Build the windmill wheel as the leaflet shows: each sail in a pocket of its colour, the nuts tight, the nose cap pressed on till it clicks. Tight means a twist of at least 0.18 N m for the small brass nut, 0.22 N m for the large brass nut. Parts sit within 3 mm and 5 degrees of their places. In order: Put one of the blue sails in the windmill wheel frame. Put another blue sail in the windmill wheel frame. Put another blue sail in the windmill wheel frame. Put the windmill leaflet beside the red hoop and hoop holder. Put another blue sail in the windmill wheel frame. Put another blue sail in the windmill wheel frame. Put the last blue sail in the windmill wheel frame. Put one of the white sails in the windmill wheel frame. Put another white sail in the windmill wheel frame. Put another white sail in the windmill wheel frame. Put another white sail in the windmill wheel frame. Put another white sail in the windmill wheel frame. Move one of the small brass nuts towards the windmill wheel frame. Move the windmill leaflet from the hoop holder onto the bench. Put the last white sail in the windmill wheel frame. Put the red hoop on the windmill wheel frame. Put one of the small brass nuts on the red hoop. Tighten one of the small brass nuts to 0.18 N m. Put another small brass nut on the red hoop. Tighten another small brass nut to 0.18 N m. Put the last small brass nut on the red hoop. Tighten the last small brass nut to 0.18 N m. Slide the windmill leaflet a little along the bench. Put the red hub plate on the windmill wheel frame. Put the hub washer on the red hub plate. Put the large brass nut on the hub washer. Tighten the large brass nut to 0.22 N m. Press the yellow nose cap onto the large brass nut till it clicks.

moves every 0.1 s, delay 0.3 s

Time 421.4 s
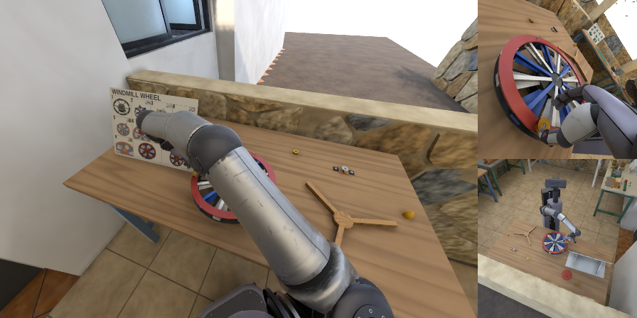C546 R458608342499600500597501476045t512510604i520568605m507568605r492535550e487546297 E474546

R540498516500476500500
R540499516500476500500e532476498
R540499517501476500500e533478499
R539499517501475500500e534481499
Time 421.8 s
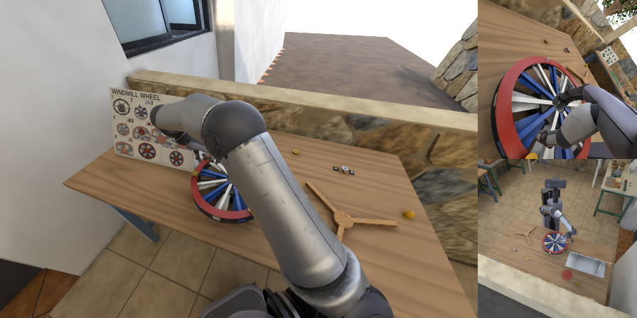C546 R472604349499600500600501505048t512509604i520569605m506570605r492534555e497534295 E474546

R539499517501476500500e534483497
R539499516500476500500e535485497
R539499516500476500500e535487497
R539499516500476499500e537489498
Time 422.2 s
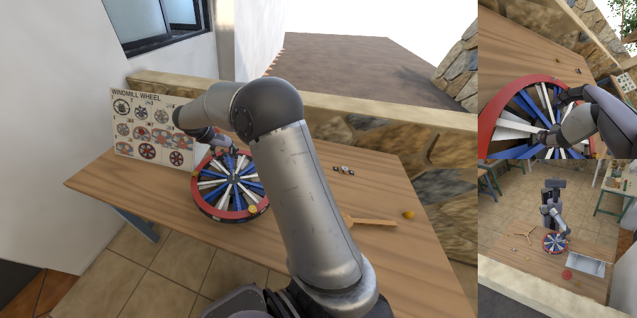C546 R485605355499600500595501532048t512509604i520569605m505570605r492534555e508527295 E474546

R539499516500476500500
R539499517500476500500
R539499517501476500500
R539499517501476500500
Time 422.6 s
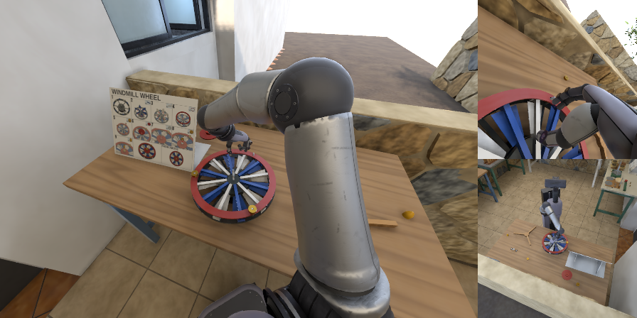C546 R498604361499600500582501557048t512509604i520569605m505570605r492534555e521523294 E474546

R539499516501476500500
R539499516500476500500e545504498
R539499516500476500500e547507498
R539499517500476500500e548511498
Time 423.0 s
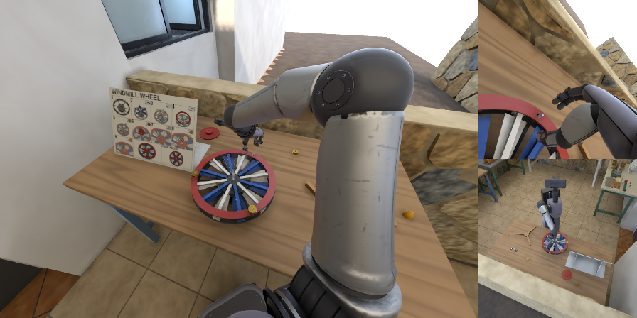C546 R509604366499600500566501575048t512509604i520569605m505570605r492534555e530522293 E474546

R539500517501476500500e548515497
R539499517501476499500e549519497
R539499517501476499500
R539499517500476500500
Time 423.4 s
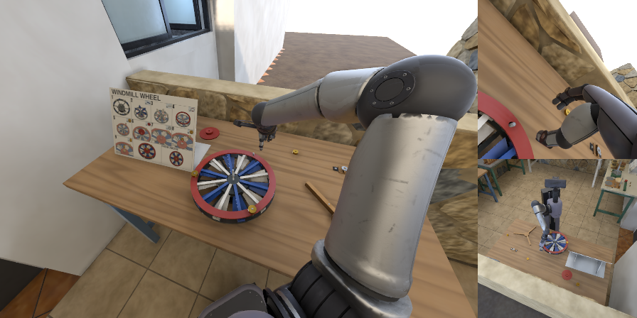C546 R524604372499600499540501592048t512509604i520569605m505570605r492534555e549525292 E474546

R539500517500476500500
R539500517500476500500
R539501517501475499500
R539502517501475499500
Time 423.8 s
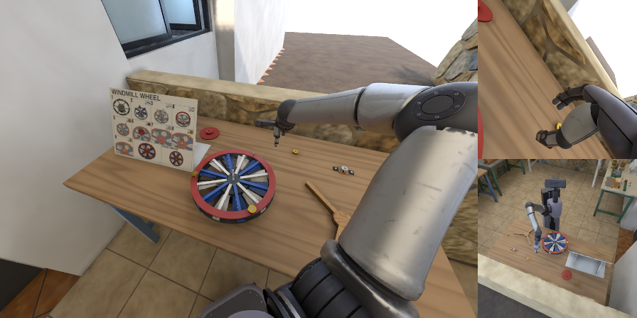C546 R536604378499600499514501599048t512509604i520569605m505570605r492534555e565534292 E474546

R539507517500475500500
R539514517500476500500
R536526515500478500500
R532536513501480499500
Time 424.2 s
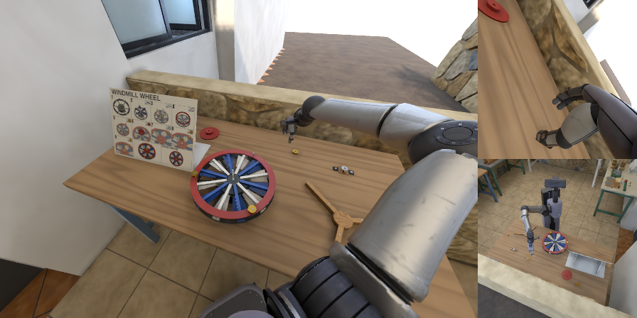C546 R548605383500600499489501599048t512509604i520569605m505570605r492534555e575544292 E474546

R523542509501486499500
R514540505501492499500
R506528502
hold
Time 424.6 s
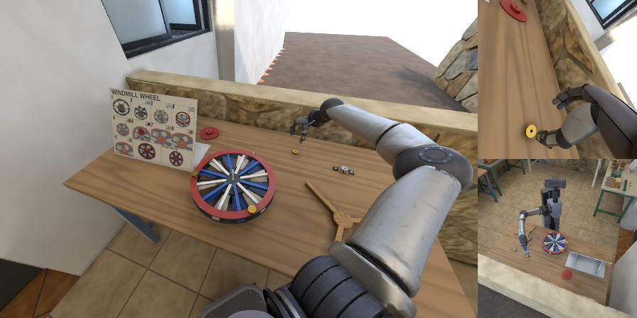C546 R561614389500600499462501593048t512509604i520569605m505570605r492534555e579560297 E474546

hold
R499500499
R499500499500499500500
hold
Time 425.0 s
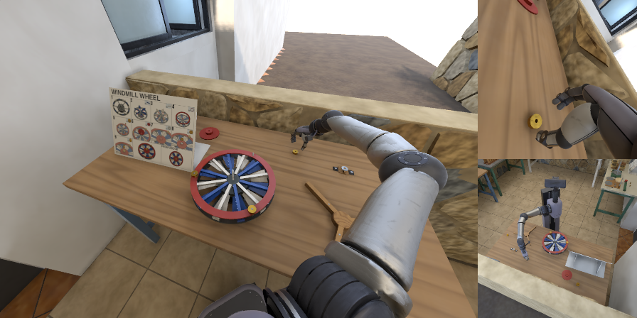C546 R563623390500600499458501591048t512509604i520569605m505570605r492534555e578563298 E474546

hold
hold
hold
R499510498t500506500i500495500m500495500
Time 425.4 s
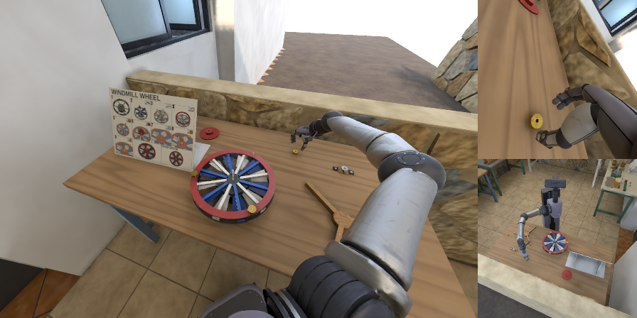C546 R563623390500600499457501590048t512509604i520569605m505570605r492534555e578563298 E474546

R499521498501501500500
R499528498i500495500m500495500
R499527498t500504500i500495500m500495500
R499518498t500504500i500495500m500495500
Ri500495500m500495500
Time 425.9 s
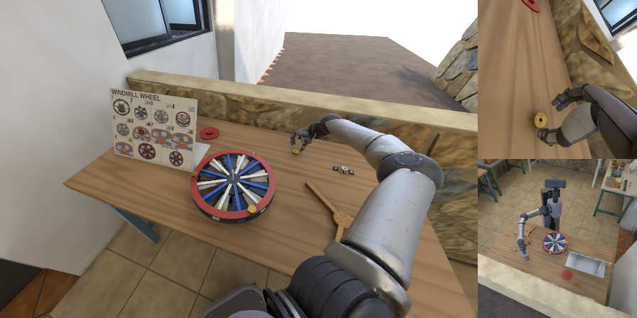C546 R563628390500600500458500591038t512514604i520565605m505565605r492534555e578565299 E474546

R499502499t500503500i500495500m500495500
Rt500503500i500495500m500495500
Rt500504500i500495500m500495500
Rt500504500i500495500m500495500
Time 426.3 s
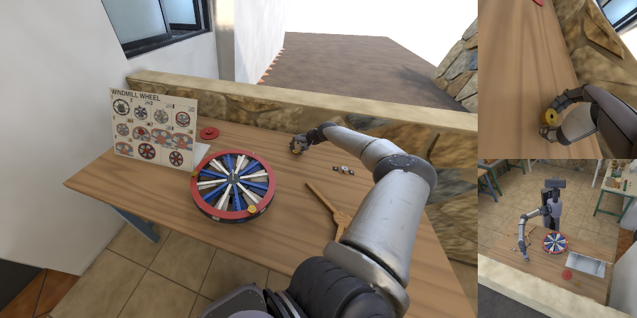C546 R563633390500600500458500591029t513517604i520559605m505559605r492534555e578567299 E474546

Rt500504500i500495500m500495500
Rt500499500i500497500m500499500
Rt500506499i500498499m500498499
Rt501513497i499496498m500495497r500500498
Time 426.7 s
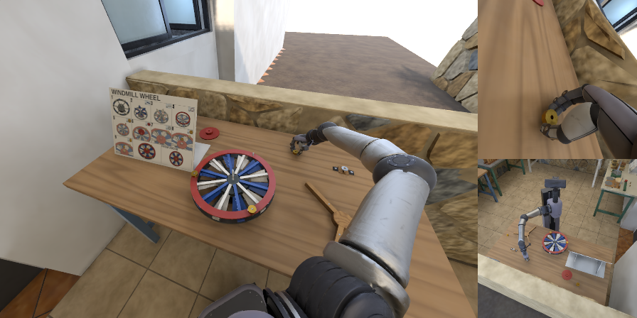C546 R563633390500600500458500591021t513520604i520554606m505554606r492534555e578567299 E474546

R499498499t502518495i499494498m500493497
R499496499i499493498r500500497
R499487499i499492498m499491497
R498475499500499500500r500500498
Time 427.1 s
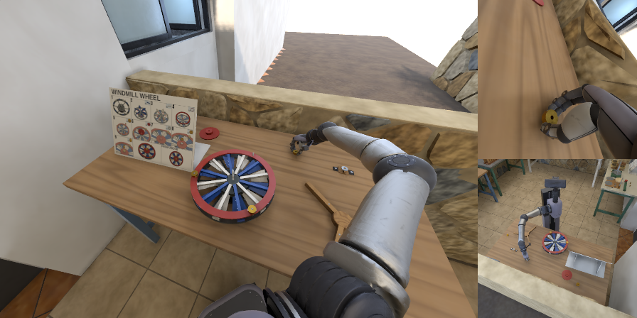C546 R563633390500600500458500591018t513522604i520553605m505553605r492534554e578567299 E474546

R494460497500497500500i499491497r500500498
R488449494500493500500r500500498e505488491
R479445491500488500500e505490491
R470450487500482500500t500516496i498493498r500500498e503491493
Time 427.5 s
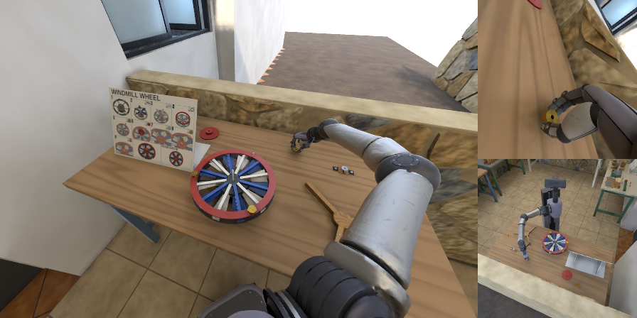C546 R563627390500600500457500590017t514523604i520552605m505553605r492534551e578564298 E474546

R463460484500478500500
R460472482500476500500
R458482481499475499500t500516495r500501499
R458489481499475499500
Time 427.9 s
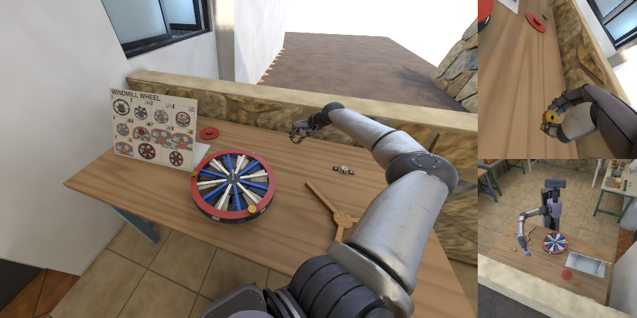C546 R555611387500600500442500582017t513522604i520552605m504553605r492534549e580561296 E474546

R458493482499475500500
R458496482500475500500
R458498482500475500500r500501499
R458499481500475500500
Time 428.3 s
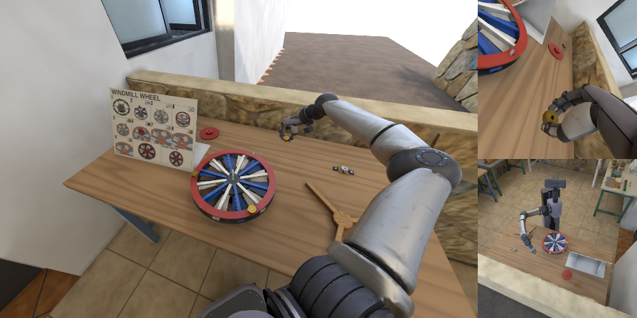C546 R541606381501600499422501562017t513523604i519552605m504553605r492535548e578559297 E474546

R458499482500475500500
R458499482500475500500
R459500482500475500500
R460500482500476500500
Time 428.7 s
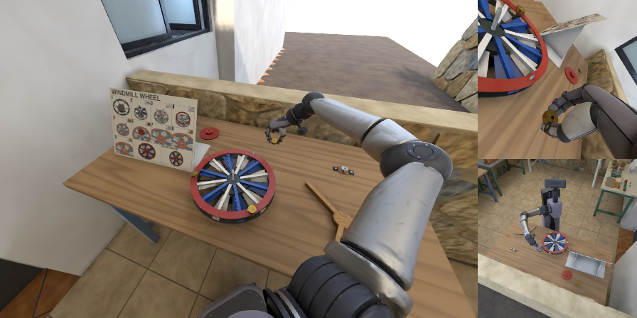C546 R528606375501600500407501537017t513523604i519552605m504553605r492536547e575557299 E474546

R464504484500479500500
R470509487500482500500
R479511490499478500500
R488508494499467500500
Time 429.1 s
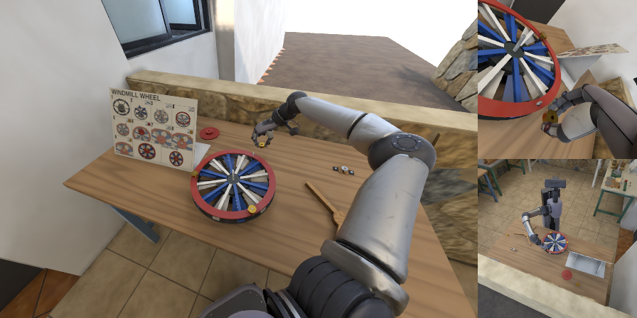C546 R516606370501600500401501514017t513523604i519552605m504553605r492536547e571555302 E474546

R495503497499456500500
R498501499499449501500
R498500499499446501500
R498499499500445500500
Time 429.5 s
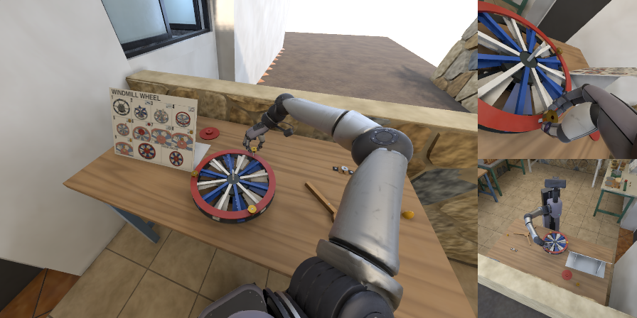C546 R510609367502600500401502484017t513523604i519552605m504553605r492536547e564556307 E474546

R498499499500454500500
R499498498500471500500t499515495r499501500
R500499498
R501499498500496500500
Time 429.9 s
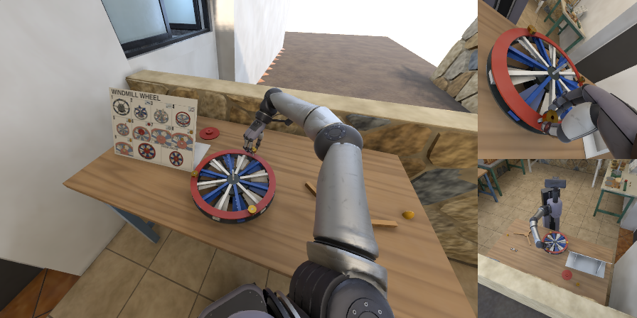C546 R509609367501600500432501426017t513523604i519552605m504553605r492536547e544560316 E474546

R500499499
hold
hold
hold
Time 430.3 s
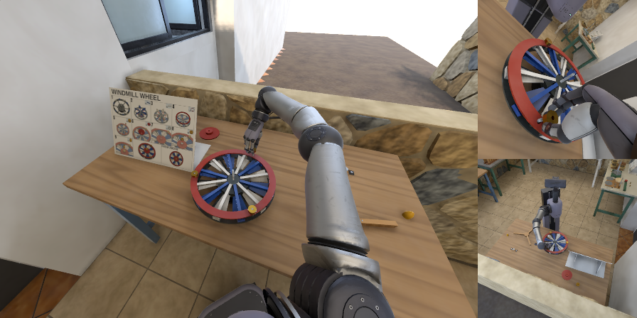C546 R509610367501600500441501419017t511522604i519552605m504553605r491536547e540561318 E474546

R502500498499500501500
R503501498499500502500
R503505498
R502508498499500502500
R501510498
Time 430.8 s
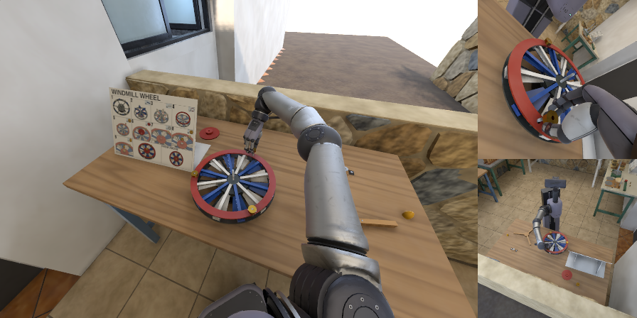C546 R510610367500600500442500419017t511522604i519552605m504553605r491537547e541562318 E474546

R500510498
Rt502516496m501491496
hold
hold
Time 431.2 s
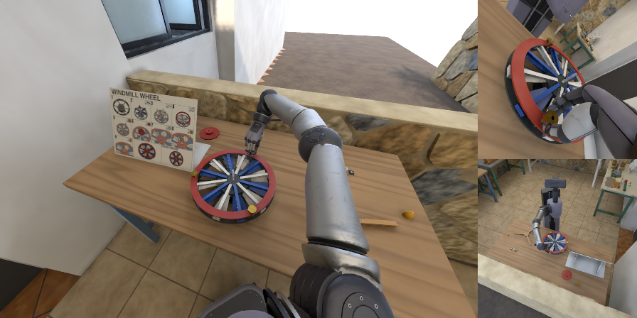C546 R510613367498600498442498419017t511522604i519552605m504553605r491536547e541563318 E474546

hold
R500499499500521499500
R500499499500542499500e547491485
R501499499500560499500
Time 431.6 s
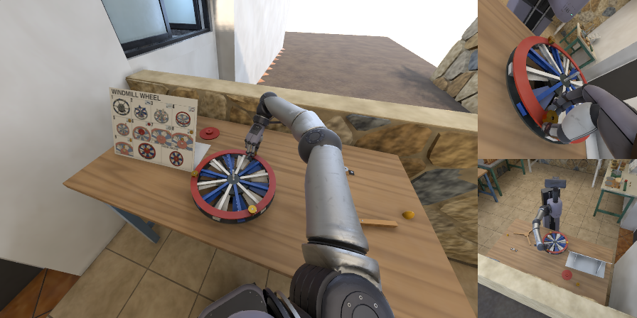C546 R510614367498600498442498419017t512522604i519552605m506553605r491536547e542564318 E474546

R501499499499566499500
R500499500499568499500
R500500500499568500500t503514496m499488495
R500500500500568500500
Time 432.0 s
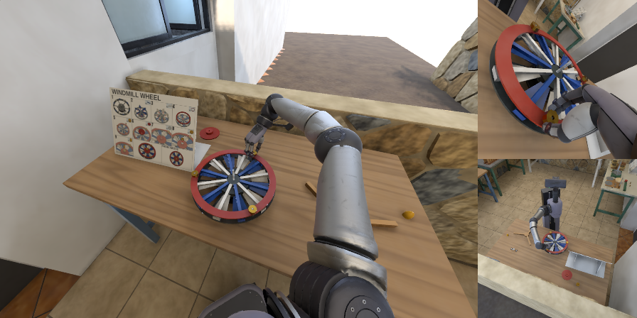C546 R510614367500600499412499452017t511523604i520552605m506554606r491537547e558560312 E474546

R500500500500567500500
R500500499500565500500e508464475
R499500499500563500500
R500500499500560500500
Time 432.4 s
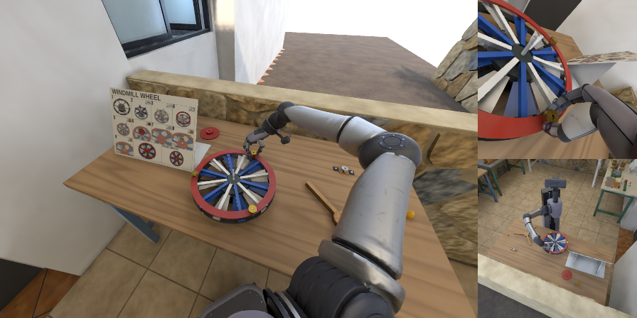C546 R510614367500600498401501517017t512524604i520553605m506555606r491537547e570557304 E474546

R501500499500556500500
R502499499500554499500t503515496e392427484
R503499499500554499500
R502499498500554499500
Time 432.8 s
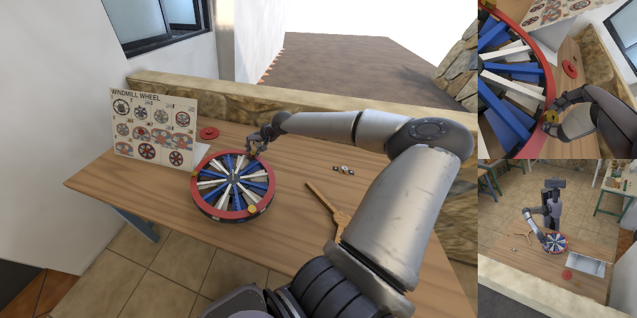C546 R509614367499600498444501583017t512523604i520552605m506554605r491537547e559533295 E474546

R502499498501557499500e395491486
R502500498501561498500
R501500498500565498500
R501500498500567498500e449521505
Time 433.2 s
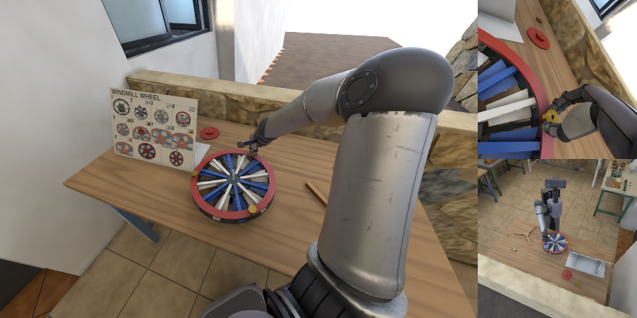C546 R510614367498600498501502600017t513523604i520553605m506554605r491537547e524520290 E474546

R500500498500568498500t500516495m499491496
R500500498500567499500
R500500498500567499500e480535525
R499500498500567499500
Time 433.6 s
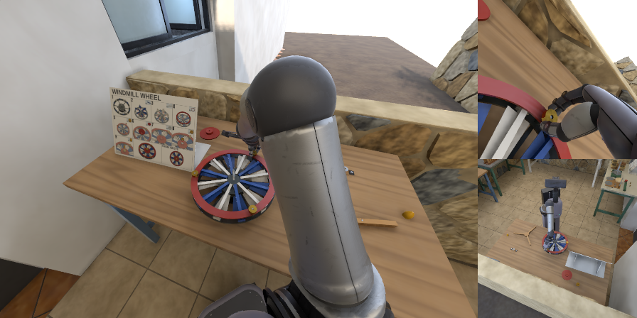C546 R511614368498600499567502574017t515522605i520552605m506553605r491537547e504526291 E474546

R499500498499567499500
R499500498499566499500
R499500498500566500500
R499500498500565500500
